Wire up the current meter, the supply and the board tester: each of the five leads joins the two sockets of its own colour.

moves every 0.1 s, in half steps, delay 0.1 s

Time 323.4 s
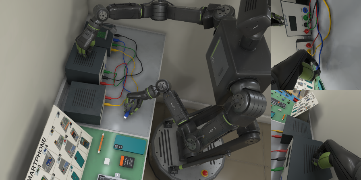C557 R465797491495600496435494425000t515537625i516556626m506543574r490541566l479539559e551758533 L518828431463567435586498449004t515466624i516440625m507455563r490458556l478459551e594806384

L492474513
L494482508
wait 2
Rt501498500
L496502501
L497496509500508500500
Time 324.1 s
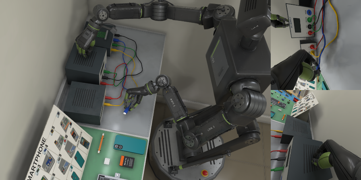C557 R465797491495600496435494425000t515537624i516556626m506543574r490541566l479539559e551758533 L518824433463567435586498449004t515466624i516440625m507455563r490457556l478458551e592806387

L495486523500518500500
Rt501499501 L493478536500526500500
L492474547502532499500
L492474553502538499500
L492480553500538500500
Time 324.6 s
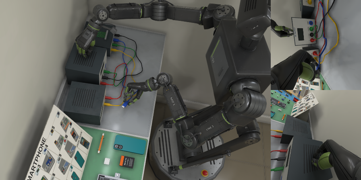C557 R465797491495600496435494425000t515537624i516556626m506543574r490541566l479539559e551758533 L516819443450567445573498432004t515466624i516440625m507455563r490457556l478458551e588804386

L490486556500538500500e473486494
L489492558502538499500e472484496
L491496557502538499500e474484498
L491496557502536499500
L492498559502536499500
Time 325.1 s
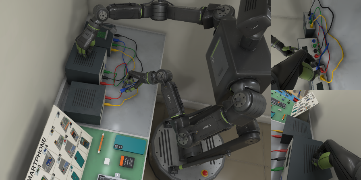C557 R465797491495600496435494425000t515537624i516556626m506543574r490541566l479539559e551758533 L514816459434567466544498410004t515466624i516440625m507455563r490457556l478458551e581800386

L489498558502538499500
L489498558502538499500
L489500558502538499500
L490504560502538499500
L488508561502538499500
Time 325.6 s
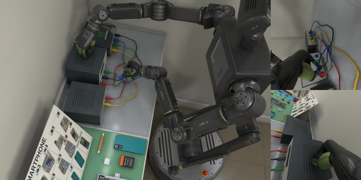C557 R465797491495600496435494425000t515537624i516556626m506543574r490541566l479539559e551758533 L511816477426567491511498401004t515466624i516440625m507455563r490457556l478458551e573794388

L485512557502534499500
Rt500498501 L483518552500530500500
L480522542500524500500
L476526531502516499500
L474526519e479476519
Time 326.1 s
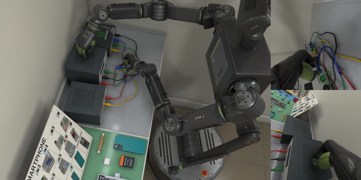C557 R465797491495600496435494425000t515537624i516556626m506543574r490541566l479539559e551758533 L507821492426567511483498401004t515466624i516440625m507455563r490457556l478458551e565786394

L471524509e478472516
L470518505e477470514
L471514503e479470513
L478510503
L484506503
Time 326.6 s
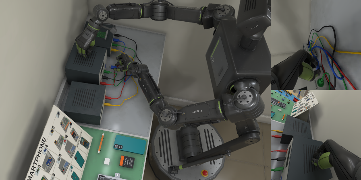C557 R465797491495600496435494425000t515537624i516556626m506543574r490541566l479539559e551758533 L500826495426567513482498402004t515466624i516440625m507455563r490457556l478458551e559779398

Rt500499501 L491504499
hold
hold
L497500499
Lt501487496i502515495
L494502502501504502500t502481493i503520492
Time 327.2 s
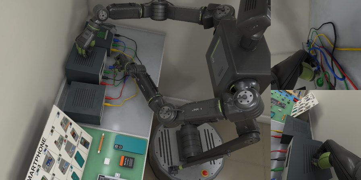C557 R465797491495600496435494425000t515537625i516556626m506543574r490541566l479539559e551758533 L499826495427567513482499402004t515466624i516440625m507455563r490457556l478458551e559778399

L490502503503508503500t503480492i504521491
L490500501503506503500t503479492i504521491
L489498499
L489500499
L489500499
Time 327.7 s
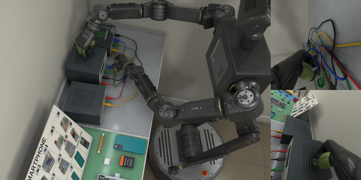C557 R465797491495600496435494425000t515537625i516556626m506543574r490541566l479539559e551758533 L497826496426565516478500402003t515466624i517440625m507455563r490457556l478458551e558776399

L489500499
L487500500
Rt501499501 L487500498
hold
hold
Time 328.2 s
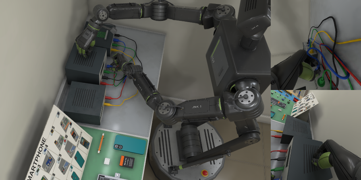C557 R465797491495600496435494425000t514538625i516556626m506543574r490541566l479539559e551758533 L495826497426565517478500402003t517466624i517440625m507455563r490457556l478458551e557775401

hold
Rt501499500
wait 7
Rt501498500
Lt503470486i505530485
Lt503467484i505532483
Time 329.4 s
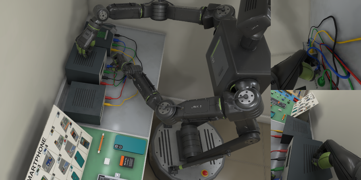C557 R465797491495600496435494425000t514537624i516556626m506543574r490541566l479539559e551758533 L495826497426565517478500402003t516466624i517440625m507455563r490457556l478458551e557774401

Rt501499501
L491502497r500500499
L486502496
L484500495i506533483
L482500495
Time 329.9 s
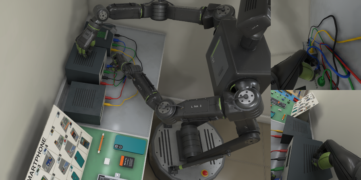C557 R465797491495600496435494425000t515538624i516556626m506543574r490541566l479539559e551758533 L494826497426565517478500403003t517466624i516440625m507455563r490457556l478458551e556773401

L482502495
L484502495
L486502494
hold
Rt501498502 L488504495
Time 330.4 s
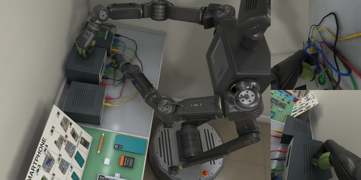C557 R465797491495600496435493425000t514538624i516556626m506543574r490541566l479539559e551758533 L493826497426565517478500403002t517465623i516440625m507455563r490457556l478458551e556772402

hold
hold
Rt501497501
Lt502469485i506534481
hold
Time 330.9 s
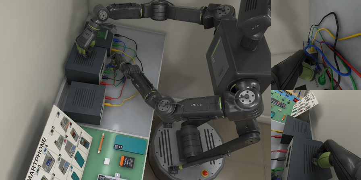C557 R465797491495600496435493425000t514538625i516556626m506543574r490541566l479539559e551758533 L493826497426565517478500403002t517465623i516440625m507455563r490457556l478458551e556772402

hold
Rt502497500
hold
hold
hold
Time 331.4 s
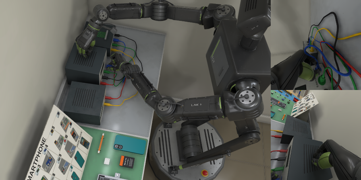C557 R465797491495600496435493425000t514537624i516556626m506543574r490541566l479539559e551758533 L493826497426565517478500403002t517465623i516440625m507455563r490457556l478458551e556772402

hold
hold
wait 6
Rt502498502
hold
hold
